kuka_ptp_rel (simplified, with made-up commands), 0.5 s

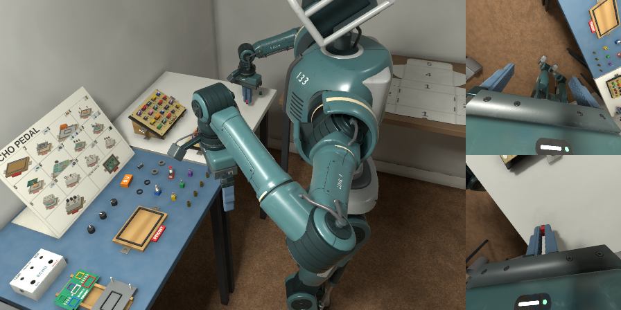R joints -31 74 12 106 -109 76 -50, 312 -484 896, 0 0 -100, 89 -46 0, 8. L joints 126 83 -94 128 -66 112 -105, 292 337 1206, 0 1 -100, 43 -90 0, 110. Torso joints 488. Base. Camera 166 948 1817, 12 -75 -65, -99 -12 -4

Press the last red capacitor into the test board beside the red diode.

R: PTP_REL {A1 36.77, A2 -9.59, A3 -26.97, A4 0.17, A5 -6.88, A6 14.05, A7 3.09}
R: GRIP(0.0)
L: PTP_REL {A1 -0.08, A2 0.09, A3 -0.06, A4 0.08, A5 -0.11, A6 -0.09, A7 -0.05}
